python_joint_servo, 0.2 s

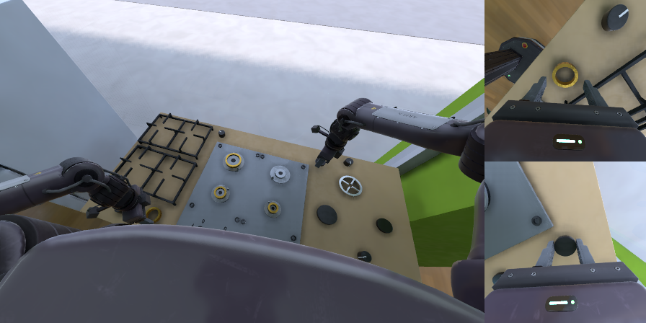R joints 90 32 -122 68 -59 11 -113, 569 -264 904, 1 0 -100, 88 -47 1, 43. L joints 89 106 -125 130 -61 -22 51, 226 384 913, 0 0 -100, 84 55 0, 74. Torso joints 837. Base. Head 10 58. Camera 124 13 1533, 52 9 -85, 17 -98 0
right.servo_j([1.568, 0.566, -2.132, 1.196, -1.028, 0.186, -1.969])
right.gripper.move(0.043)
left.servo_j([1.554, 1.856, -2.174, 2.269, -1.063, -0.380, 0.889])
left.gripper.move(0.074)
torso.move(0.837)
base.move(0.000, 0.000, 0.000)
head.move(0.174, 1.014)

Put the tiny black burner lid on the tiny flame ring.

right.servo_j([1.608, 0.636, -2.096, 1.444, -1.067, 0.084, -1.831])
right.gripper.move(0.038)
left.servo_j([1.562, 1.853, -2.188, 2.264, -1.057, -0.383, 0.886])
torso.move(0.839)
head.move(0.175, 1.014)
